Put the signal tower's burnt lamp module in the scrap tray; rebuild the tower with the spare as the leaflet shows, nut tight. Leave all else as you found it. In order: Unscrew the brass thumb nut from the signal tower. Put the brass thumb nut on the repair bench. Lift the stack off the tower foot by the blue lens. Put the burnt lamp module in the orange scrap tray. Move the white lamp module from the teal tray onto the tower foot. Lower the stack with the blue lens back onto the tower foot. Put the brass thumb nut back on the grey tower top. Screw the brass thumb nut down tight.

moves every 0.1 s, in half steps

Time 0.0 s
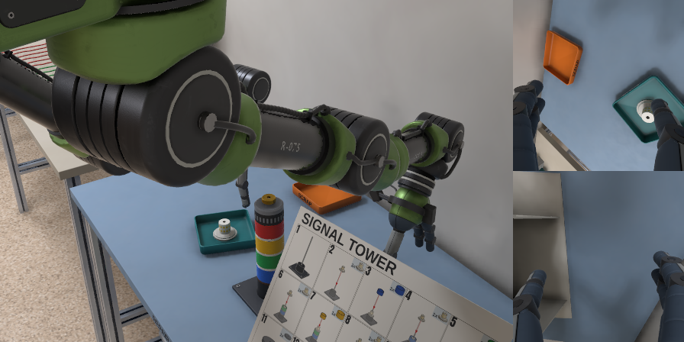C530 R565692497500600500566500575126t500425646i512574647m488574647e527606445 L503690575532588536442548434126t500575645i512426647m488426647e437628501

R495496493t500501500i500499500m500499500 L498498497t500499500i500501500m500501500
R498496501504502499500t500509500i500491500m500491500 L501496494502504499500t500491500i500509500m500509500
R502494511512504499500t500512500i500488500m500488500 L506492491502510499500t500488500i500512500m500512500
R510490529525508497500t500511500i500489500m500489500 L515484483503522498500t500489500i500511500m500511500
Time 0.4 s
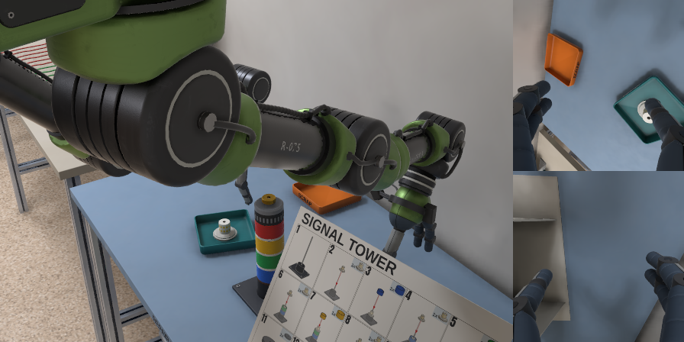C530 R566692499500600503567497574111t500435646i512563647m488563647e527606445 L503690574533587535440549437112t500565646i512436647m488436647e437628500

R519484545539512497500t500501500i500501500m500501500 L525474473507536495500t500489500i500511500m500511500
R529472560555520499500t500510501i500493501m500493501 L536464463509548492500t500489500i500511500m500511500
R535460566569526499500t500503499i500497499m500497499 L543456456510558490500t500489500i500511500m500511500
R540444558578530500500i500497499m500497499 L548452453510566490500t500489500i500511500m500511500
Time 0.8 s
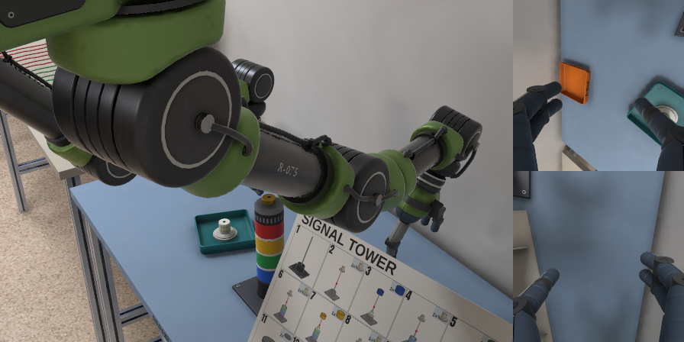C530 R571688509503594533575475561099t500442646i512558647m488558647e526615438 L510684568546584528427554458086t500552646i512449647m488449647e437631497

R540430541582532502500t500501500i500500499m500500499 L549452452512568492500t500489500i500511500m500511500
R533416513581534505500t500516501i500489501m500489501 L549452452513570494500t500489500i500511500m500511500
R524406489579534509500t500499500i500499500m500499500 L548452450513570494500t500489500i500511500m500511500
R508398458577534513500t500496499 L545452449514570495500t500489500i500512500m500512500
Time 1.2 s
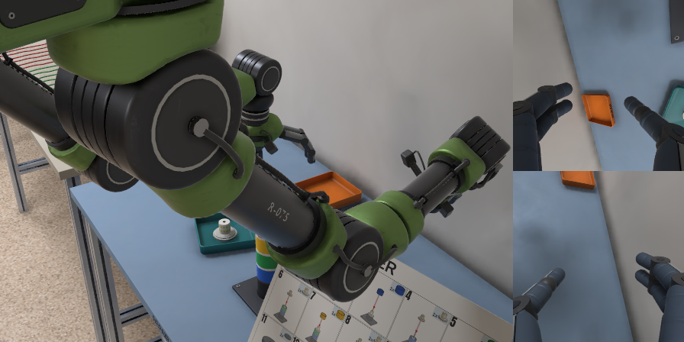C530 R577674513511571570585457530090t500447646i512554647m488554647e522630423 L519676560557581513419559493060t500539646i512462647m488462647e438632494

R491392434576534516500 L544450448514570495500t500495499i500504499m500504499
R469394409574532520500 L543450446515570497500t500483496i500513498m500513498
R445400392571530522500 L543450446516568499500t500496499i500503499m500503499
R421414382566528525500 L541452447516568499500t500486497i500511498m500511498
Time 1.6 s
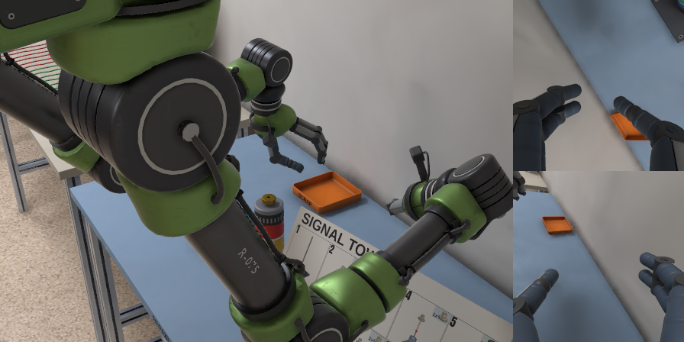C530 R573658501519544588591460500099t500441645i512557647m488557647e510644403 L525669552561580498423559525039t500527644i512471646m488471646e441631493

R399432378560528527500 L541452447517568500500t500505502i500498501m500498501
R381452380555526530500 L539452447517568503500
R368468385549524532500 L538454445517568503500
R367484395540522531500 L537452448519568504500
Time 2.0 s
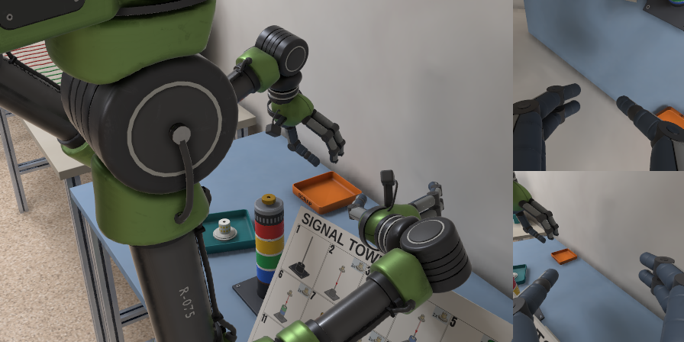C530 R553648480529517594595482474099t500441645i512558647m488558647e483652383 L533661542555582481442553562044t500531646i512470647m488470647e445629491

R376496411532520529500 L535454449519568504500
R398502432523516523500 L534452447521568505500
R424508453517510518500 L535452449522566507500
R452506472510506510500 L534454450523564509500
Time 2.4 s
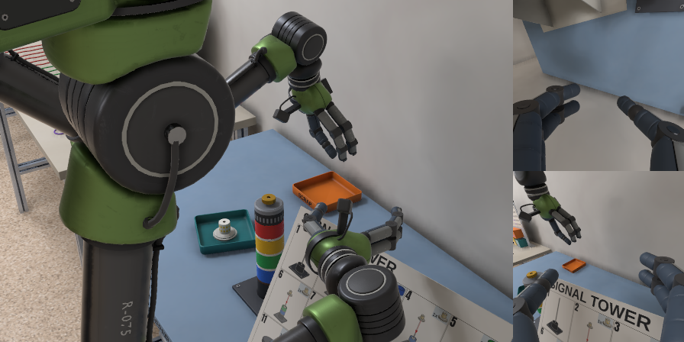C530 R537648469536509593593498464099t500441645i512558647m488558647e459650370 L539653533542586472469543585045t500532646i512470647m488470647e451625490

R475506485 L532458454523560509500
L528462456522554507500
L524464461519548506500
L524462461520548508500
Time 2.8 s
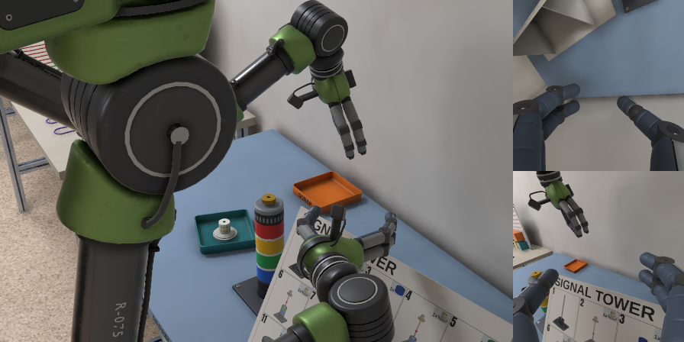C530 R536649468537509593593500463099t500441645i512558647m488558647e456649368 L544647526529591472496531595045t500532646i512470647m488470647e456622487

L525460459523552509500
L527454455527558511500
L529452451530560511500
R497498499 L531450450531562513500
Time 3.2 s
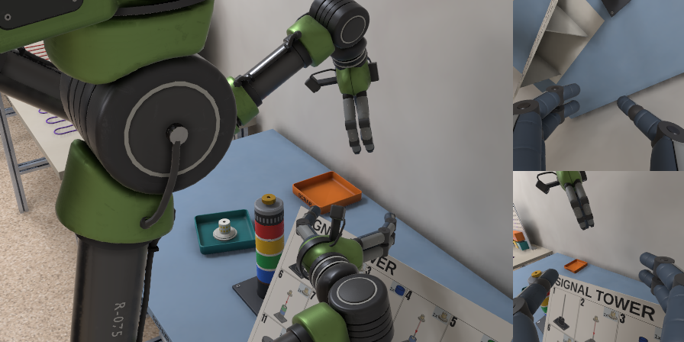C530 R535649468537509593593500463099t500441645i512558647m488558647e455649368 L548640519515597479526517595045t500532646i512470647m488470647e462618483

L532450451532560512500
L529452454532558512500
L527454457530554511500
L520464465524544510500
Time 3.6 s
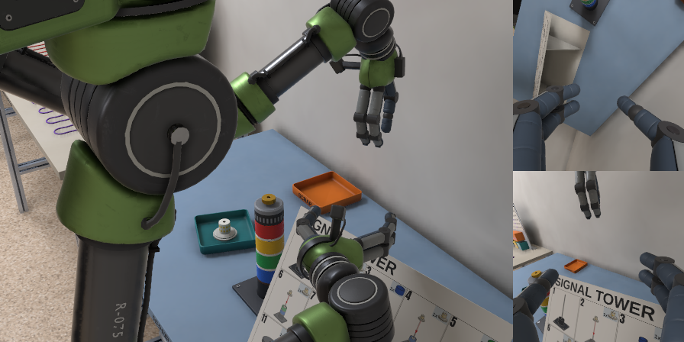C530 R536649468537509593593500463099t500441645i512558647m488558647e456649368 L553633512503600494555504583045t500532646i512470647m488470647e467615477

L515472475517532508500
L507482485512518504500
hold
hold
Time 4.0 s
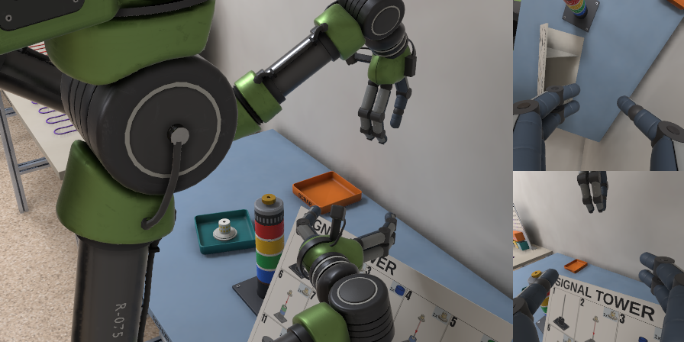C530 R536649468537509593593500463099t500441645i512558647m488558647e456649368 L555630510500600500564500577045t500532646i512470647m488470647e469613474

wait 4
R494498499 L494498499
hold
hold
R494498499 L494498499
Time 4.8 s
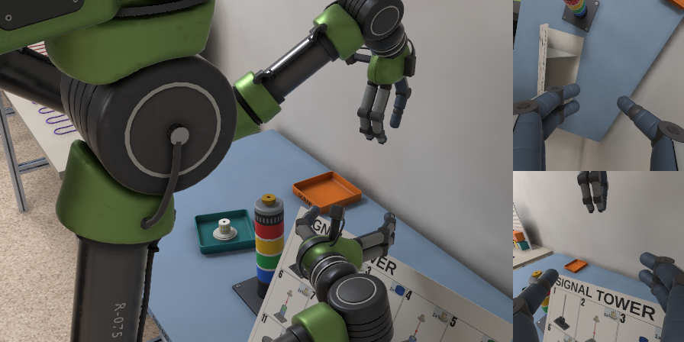C530 R535649467537509593593500463099t500441645i512558647m488558647e455649368 L555630509500600500564500577045t500532646i512470647m488470647e469613474

hold
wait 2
B500502499
B499507495
B498513490
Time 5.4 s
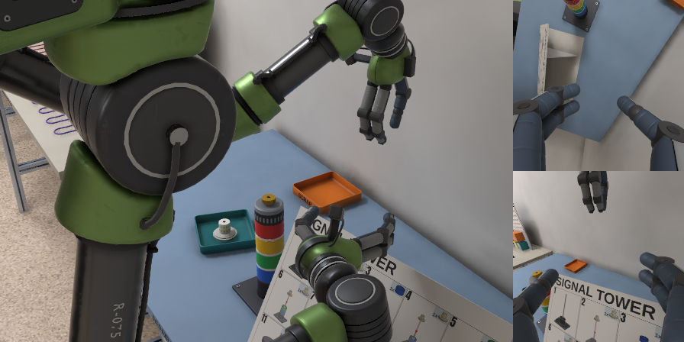C530 R535649467537509592593500463099t500441645i512558647m488558647e454649368 L555630509500600500565500576045t500532646i512470647m488470647e468613475

B498520486
B498527482
R492498503500500500500 B497533477
B496539472
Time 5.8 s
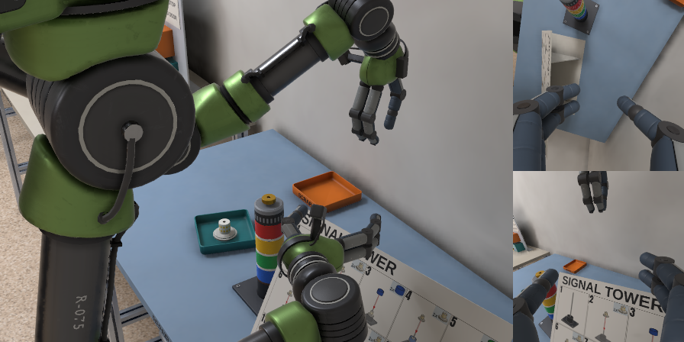C530 R530649468541509591591500459099t500441645i512558647m488558647e443649373 L552630509500600500568500574045t500532646i512470647m488470647e463614479

B496545468
B495550464
B495555461
B495559458
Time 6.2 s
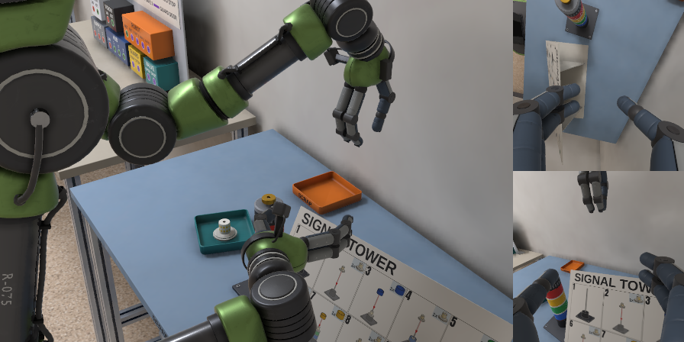C530 R519649469551509585586500449099t500441645i512558647m488558647e423649384 L545630507500600500576500565045t500532646i512470647m488470647e454613487

B495563455
B495566453
B495569451
B495571450
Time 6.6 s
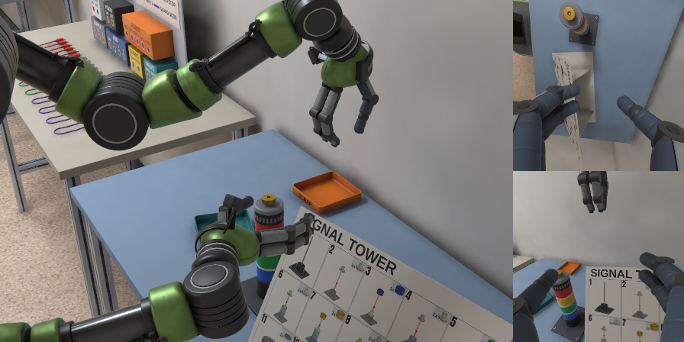C530 R505649473563509577578500437099t500441645i512558647m488558647e399649402 L536630507500600500584500554045t500532646i512470647m488470647e444613500

B495573449
B494573448
B494573448
B495573448
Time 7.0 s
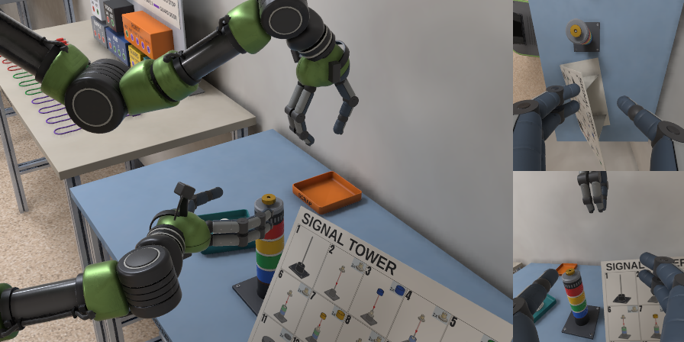C530 R492649479573509568568500427099t500441645i512558647m488558647e375649425 L528630508500600500591500542045t500532646i512470647m488470647e434613515

B495572449
B495570450
B495568452
B495565454
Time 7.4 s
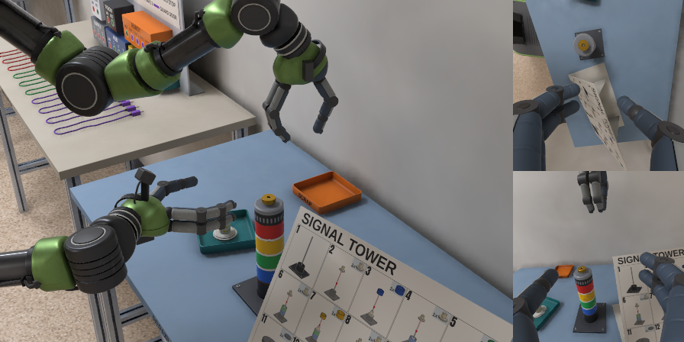C530 R478649488583509555555500417099t500441645i512558647m488558647e355649452 L518630511500600500597500526045t500532646i512470647m488470647e428613531

B495561457
B495557460
B495552463
B496547466
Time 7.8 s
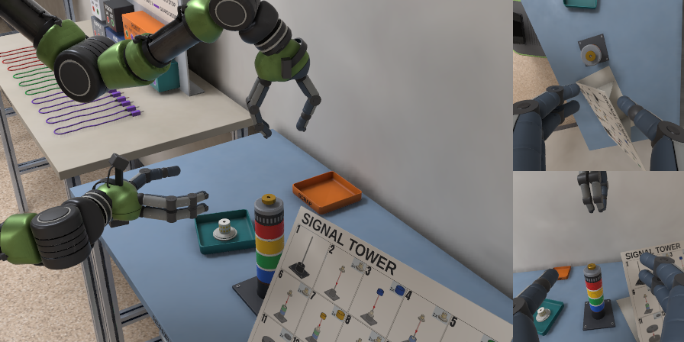C530 R468648496589509544544500410099t500441645i512558647m488558647e342649475 L511630514500600500599500514045t500532646i512470647m488470647e424613545

B496542470
B497537474
B497530478
B498524483
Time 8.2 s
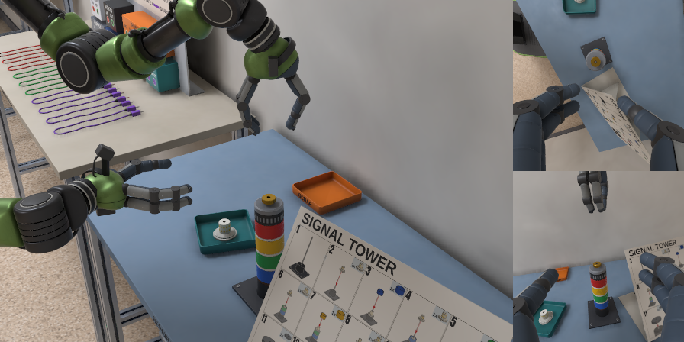C530 R463648502592509538538500407099t500441645i512558647m488558647e335649491 L507630517500600500600500507045t500532646i512470647m488470647e422613554

B498517488
B499510493
hold
hold
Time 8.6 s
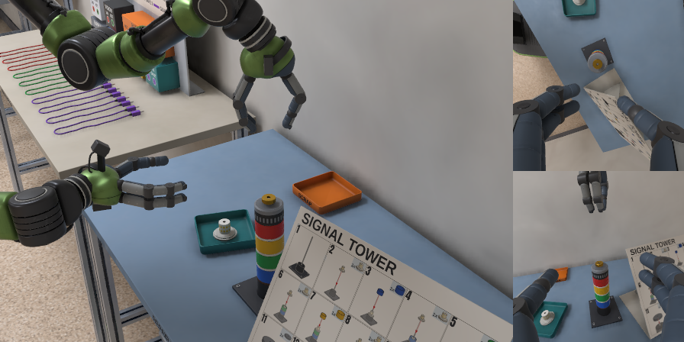C530 R461648504593509535535500406099t500441645i512558647m488558647e333649496 L505630518500600500600500504045t500532646i512470647m488470647e422613557

hold
hold
hold
hold
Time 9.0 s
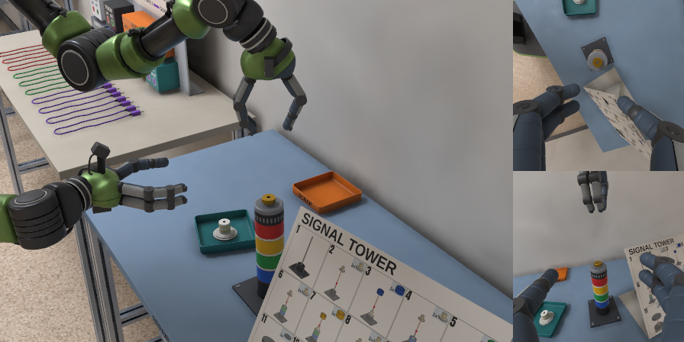C530 R461649503593509535535500406099t500441645i512558647m488558647e333649496 L506630517500600500600500504045t500532646i512470647m488470647e422613557

hold
R498508502e502510498 L498508502e502506500
R498522500e502524498 L498522500e502520500
R498540500e502540498 L498540500e502538500
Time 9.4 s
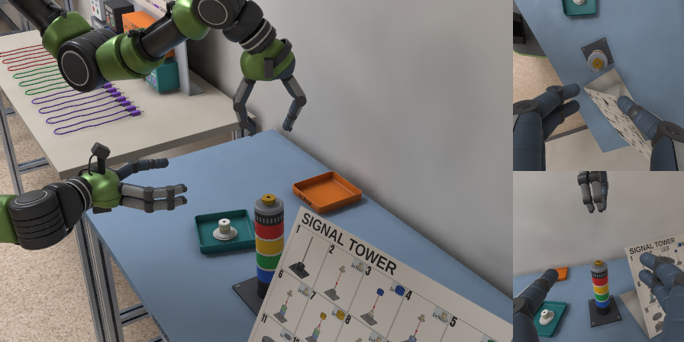C530 R461650504593509535535500406099t500441645i512558647m488558647e333650496 L505631517500600500600500504045t500532646i512470647m488470647e422615557

R498554502e502550498 L498554502e500550502
R498562502e502554498 L497560504e500556502
R497562504e502554498 L497560504e500556502
R497556504e502554498 L497556504e500554502
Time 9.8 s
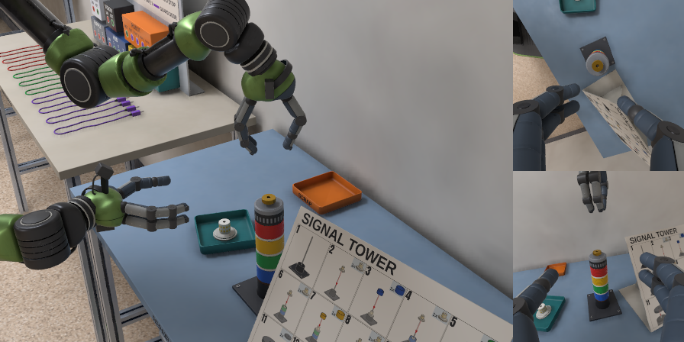C530 R461659503593509535535500406099t500441645i512558647m488558647e333658496 L505640517500600500600500504045t500532646i512470647m488470647e422623558

R497552504e502554498 L498552502e500552500
R498550502e502554498 L498550502e502552500
R498550502e502554498 L498550502e502552500
R498550502e502554498 L498550502e502552500
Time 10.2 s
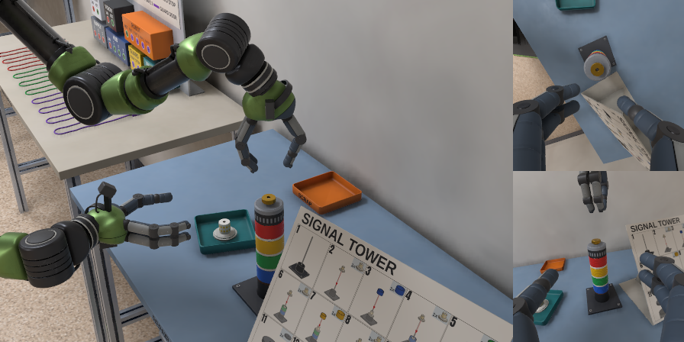C530 R461669504593509535535500406099t500441645i512558647m488558647e333667496 L506650517500600500600500504045t500532646i512470647m488470647e422632558

R498550502e502554498 L498550502e502552500
R498548502e502554498 L498548502e502552500
R498540502e502554498 L498540502e504548499
R498526502e502540498 L498526502e504534499
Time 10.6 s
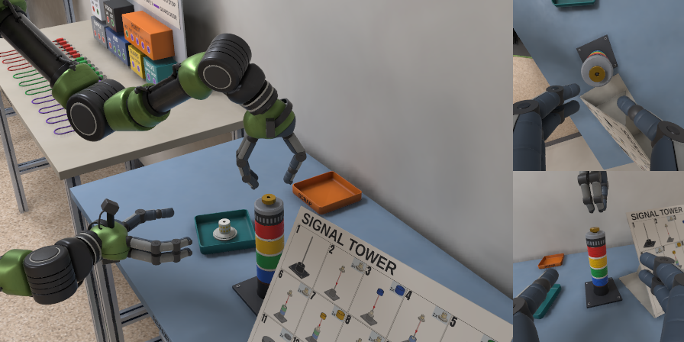C530 R461677504593509535535500406099t500441645i512558647m488558647e333676496 L506658517500600500600500504045t500532646i512470647m488470647e422641557

hold
hold
L496500503
hold
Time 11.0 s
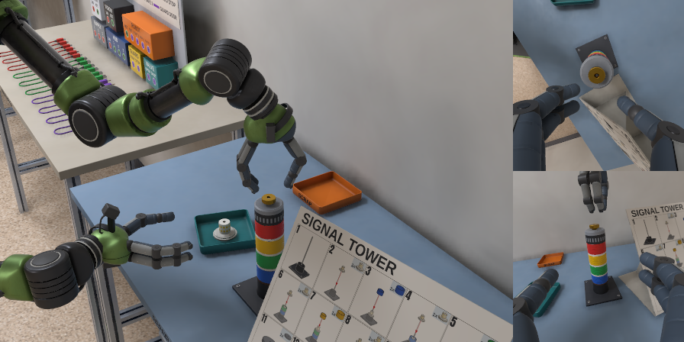C530 R461678504593509535535500406099t500441645i512558647m488558647e333679496 L506660517500600500600500504045t500532646i512470647m488470647e422643557

hold
hold
R503508504t500506500i500495500m500495500 L496506503500506500500
R511518508 L492516503500514500500
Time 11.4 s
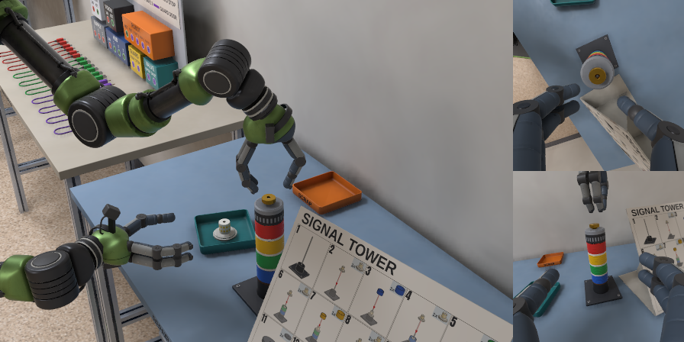C530 R462679504593509535535500406094t500444645i512555647m488555647e334679496 L505660517500600500600500502045t500532646i512470647m488470647e422643557

R522538513i500495500m500495500 L485528504500526500500
R536556519t500504500 L481536504500532500500
R549578525t500510500i500493500m500493500 L476538501500534500500
R561592530t500503500i500498500m500498500 L472536496500532500500
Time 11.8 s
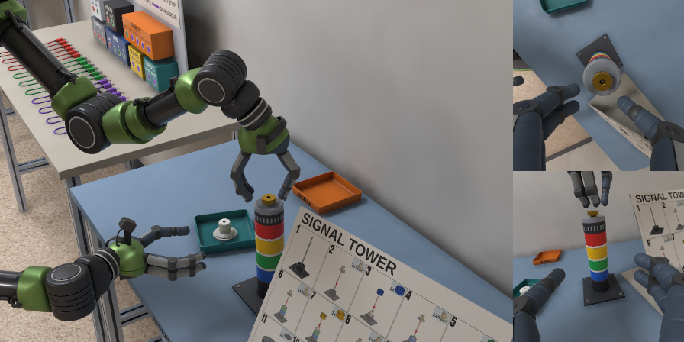C530 R468689507593508535535500406080t500452645i512550647m488550647e337680493 L502666517500600500599500485045t500532646i512470647m488470647e419648560

R566602533500498500500t500498500 L471528494498526500500
R568606533i500502500m500502500 L472522496498520500500
R568602533 L476512515500512500500
R568592533 L480506532500502500500
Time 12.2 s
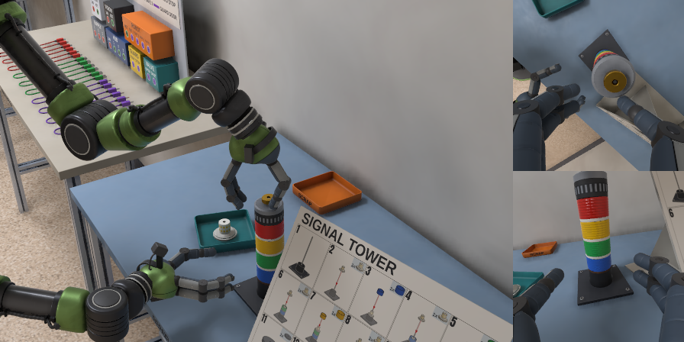C530 R480706512593508536536500407085t500448645i512551647m488551647e349682489 L498670517500600500597500474045t500532646i512470647m488470647e416653562

R568568533 L494502529500468502500
R568544533 L508500515500430502500
R567522531 L515500508502402502500
R563508528 L515500512502390500500t500497499
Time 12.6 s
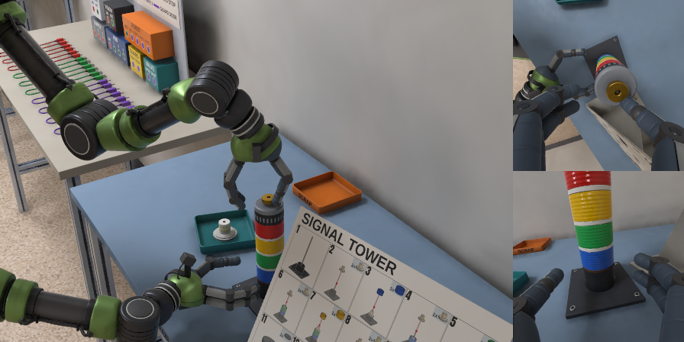C530 R490714516593508535535500407085t500448645i512551647m488551647e362682487 L499670518499600499600501502049t500536646i512470647m488470647e416652560

R561500528 L502500514502386500500t500495499
R557496528 L491500509502384498500
R547496522 L483498494502384498500t500493499
R536496515 L482498485502390498500t500492499
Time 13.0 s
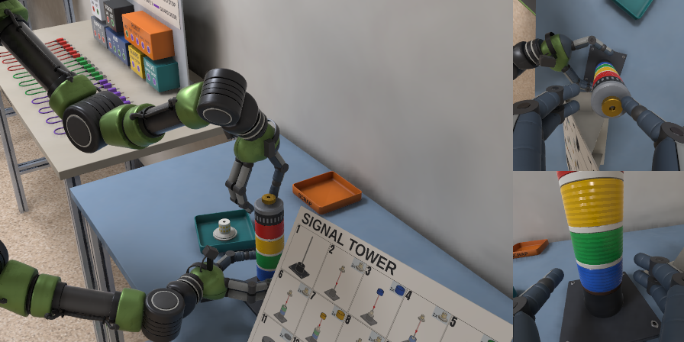C530 R501714521593508536536500407085t500448645i512551647m488551647e372682487 L499670520500600499573501568050t500536646i512470647m488470647e419645555

L478496499502420500500t500491499
R507498505 L481496520502464500500
L506496531500530500500t500491499
L536498531500588500500t500498500
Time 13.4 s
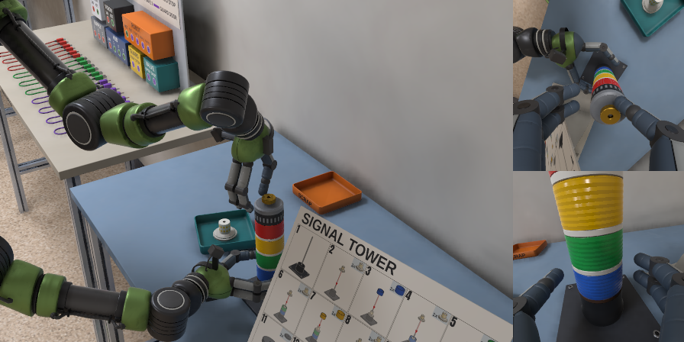C530 R503714521593508536536500407085t500448645i512551647m488551647e375681487 L498670522500600500564500577041t500527645i512470647m488470647e420643554

L546500504500628500500t500503501
L535498476500644500500t500505501
L499498460498648498500
L466496463498642498500
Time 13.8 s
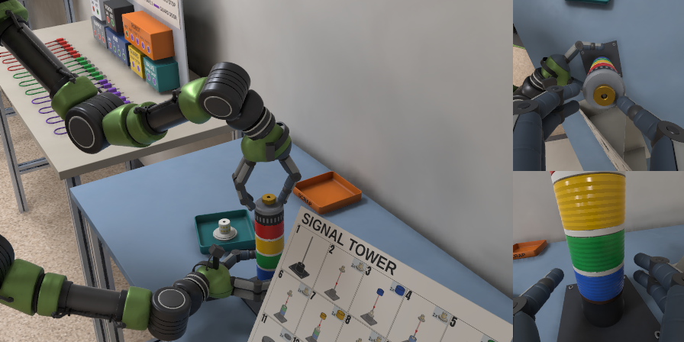C530 R503714522593509536536500407085t500448645i512551647m488551647e375681487 L503670519498600501598502518045t500531646i512470647m488470647e419647559

R498498500 L455496492497602496500
L463496519499552496500
L487498524498486498500
L506500513498436500500
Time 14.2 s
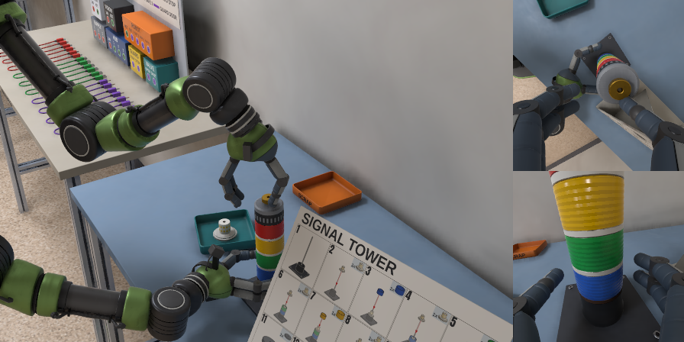C530 R503714521593508536536500407085t500448645i512551647m488551647e376681487 L498670519500600500598500483048t500535646i512470647m488470647e415654563

L515500508500404502500
L513500510500390500500t500496499
L502500512502386500500t500495499
L491500507502384500500t500493499
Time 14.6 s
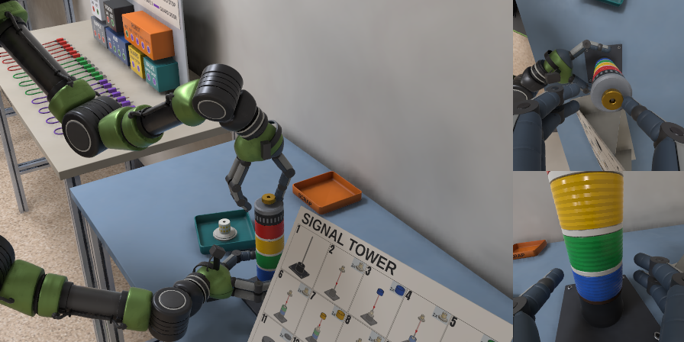C530 R504714522593509536536500407085t500448645i512551647m488551647e376681487 L501670520500600499591501541050t500536646i512470647m488470647e417649558

L483498494502384500500t500492499
L480498483502390500500t500492499
L478496499502420498500t500491499
L481496520502462498500t500490499
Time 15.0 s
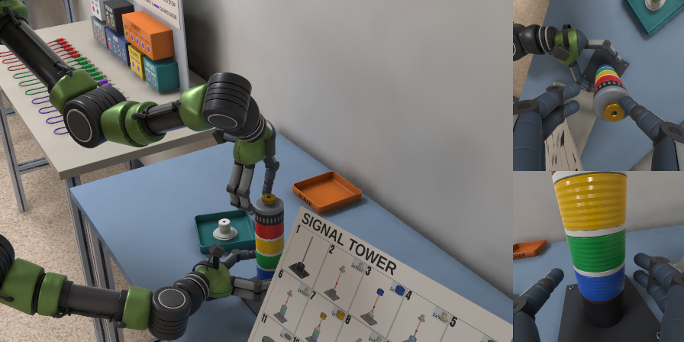C530 R503714522593508536536500407085t500448645i512551647m488551647e376681487 L498670520500600500556500583046t500533646i512470647m488470647e421641553

L506498531500530500500
L537498529500588500500t500498500
L546500504500628500500t500503500
L535498476500644500500t500505500
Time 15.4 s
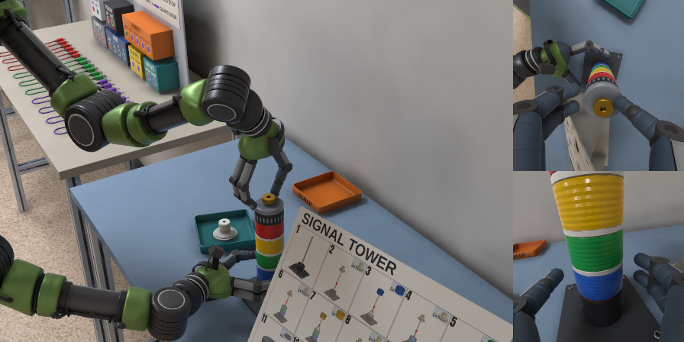C530 R503714521593508536536500407085t500448645i512551647m488551647e376681487 L502670523499600500582501557041t500528645i512470647m488470647e420646557

L499498460498648498500
L465496461498642498500
L455496492499602496500
L463496519499552496500
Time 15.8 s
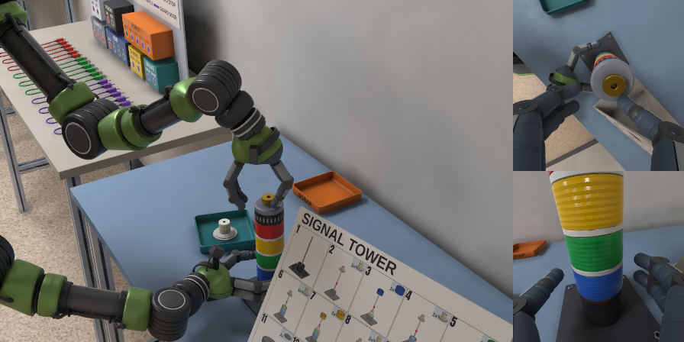C530 R503714521593508536536500407085t500448645i512551647m488551647e376681487 L499670518500600501598500478045t500532645i512470647m488470647e416652561

L487498524498486498500
L506500513498436500500
L515500508500404502500t500498500
L513500510500388502500t500496500
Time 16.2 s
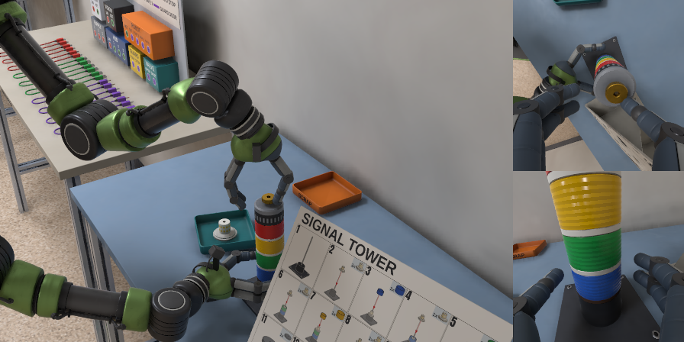C530 R503714521593508535536500407085t500448645i512551647m488551647e376681487 L500670519500600500600500510049t500536645i512470647m488470647e416652561

L501500510500384500500t500495500
L491500507502384500500t500494500
L483498494502384500500t500492500
L480498485502390500500
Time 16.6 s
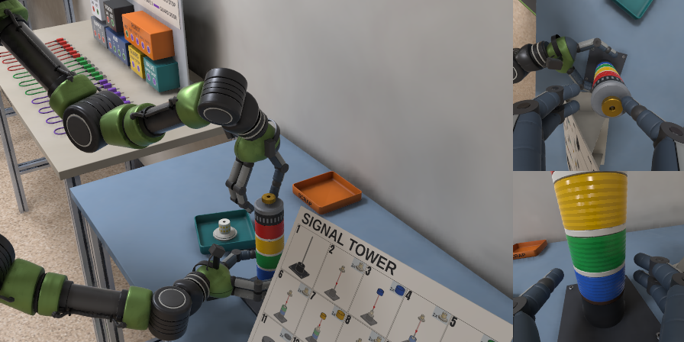C530 R503714522593509536536500407085t500448645i512551647m488551647e376681487 L499670520499600499573501568050t500536646i512470647m488470647e419645555

L478496499502420498500t500491499
L481498520502464498500t500490499
L506498531500530500500t500491498
L537498529500588500500t500497499
